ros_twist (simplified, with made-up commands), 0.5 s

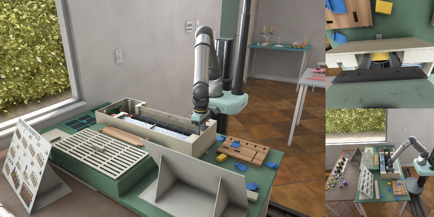R 567 183 94, 0 4 -100, 100 1 0, 48. Base. Camera 1524 642 688, -74 -54 -40, -58 82 -2

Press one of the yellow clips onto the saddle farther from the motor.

twist: {linear: {x: 0.000, y: 0.001, z: -0.044}, angular: {x: 0.00, y: 0.00, z: 0.00}}
gripper: {position: 0.038}
cmd_vel: {linear: {x: 0.000, y: 0.000}, angular: {z: 0.000}}
